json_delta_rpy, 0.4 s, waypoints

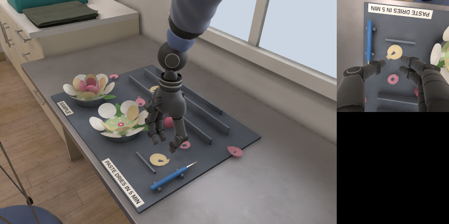R 387 -586 75, -12 -2 -99, 29 95 -6, 35, tips 0 -30 176, 15 28 178, -15 28 178. Base. Camera -132 -900 634, 69 41 -60, 53 -85 3

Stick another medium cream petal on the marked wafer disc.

{"arm": {"position": {"x": -13.0, "y": 4.5, "z": -0.8}, "rotation": {"roll": 8.9, "pitch": -4.6, "yaw": 23.7}, "grip": 0.30, "thumb": {"thumb_x": 0.0, "thumb_y": -5.5, "thumb_z": 0.0}, "index": {"index_x": 0.0, "index_y": 5.5, "index_z": 0.0}, "middle": {"middle_x": 0.0, "middle_y": 5.5, "middle_z": 0.0}}}
